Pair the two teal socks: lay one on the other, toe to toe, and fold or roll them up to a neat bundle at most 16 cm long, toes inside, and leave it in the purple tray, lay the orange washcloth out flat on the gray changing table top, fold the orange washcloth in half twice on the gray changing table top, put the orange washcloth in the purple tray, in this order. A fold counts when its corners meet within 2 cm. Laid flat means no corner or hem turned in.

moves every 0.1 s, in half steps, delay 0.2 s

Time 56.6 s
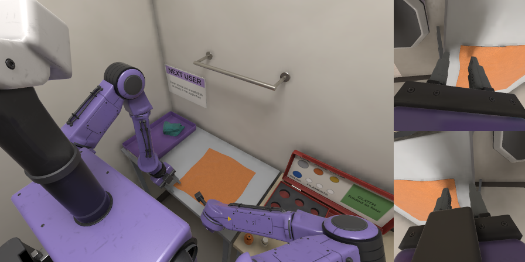C543 R503706336500594534435526429037e567613280 L459706375534594504564474572038e440569378

hold
hold
hold
hold
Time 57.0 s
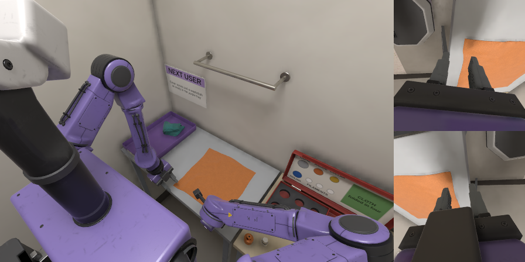C543 R501701334498595531434522428037e567611279 L458701373532595501565477572038e437565378

hold
hold
R500498500 L500498500
R500498498 L500498500
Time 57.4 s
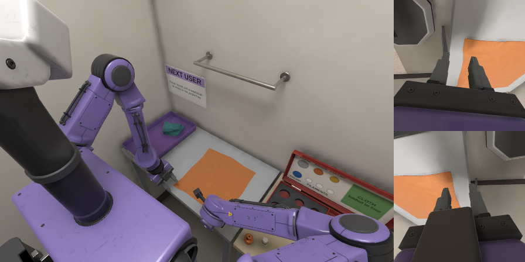C543 R501701334498595531434522428037e567611280 L458701373532595501565477572038e437565378

hold
hold
hold
hold
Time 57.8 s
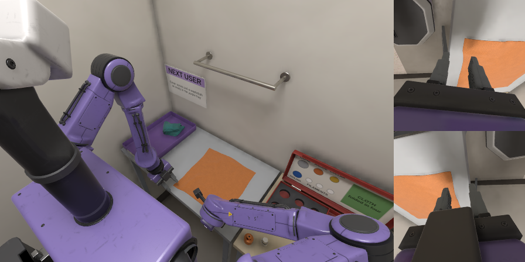C543 R501701334498595531434522428037e568611279 L458701373532595501565478572038e436565377

hold
R528498545494498500500e496496508 L534498536498498508500
R557496587488498501500 L570496571499498514500
R581494626482498501500 L603494603499496520500
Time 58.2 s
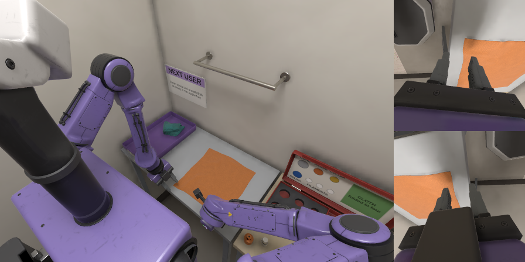C543 R503701336498595530435521427037e567611280 L460701375530595501565479573038e436565378

R589492640480498501500 L616494614499496520500
R591492644480498501500 L618494616497496522500
R591490642480498499500e466496572 L616492614497496520500e518552529
R589492638480500499500 L612492612497496520500e529564525
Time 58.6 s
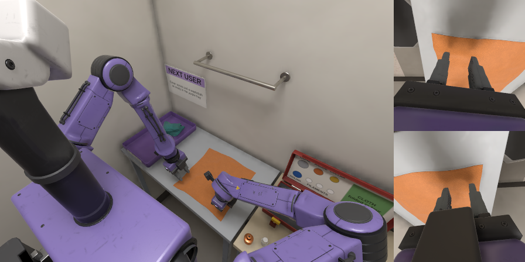C543 R515700355498598520435514425037e565607287 L475700390521598500566486574038e435568381

R587494634480500499500 L612494610499496520500e541576518
R587496634482500501500 L612498608499496520500e545592516
R587498630482498499500 L610498607499496520500e553608509
R578498618484498499500 L597498597499496516500
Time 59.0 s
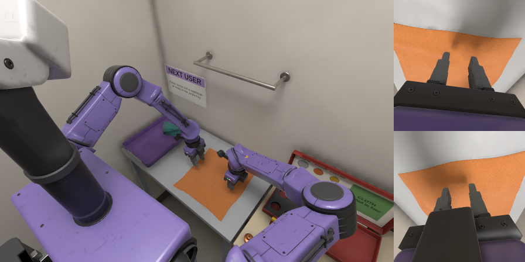C543 R531699378498600508435504424037e557609300 L495699410508600499565496576038e440579385

R567498603486498499500 L584498584499498514500
R557498587490500499500 L574498572501498512500
R541498562494500498500 L553498551
L532500530
